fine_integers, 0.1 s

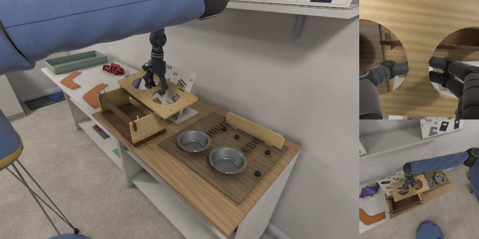R 782 -132 210, -4 10 -99, 23 97 9, 33, tips 0 -29 158, 15 25 160, -15 28 160. Base. Camera 56 -794 685, 68 48 -56, 58 -82 0
78159,-13198,21004,-3521,-30694,-1438,3259,0,-2867,15810,1517,2504,15986,-1517,2780,15970,0,0,0

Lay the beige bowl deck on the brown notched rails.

75107,-7634,19886,-3699,-30007,-452,1805,0,-1465,15124,1517,1147,15382,-1517,1552,15478,4,7,3
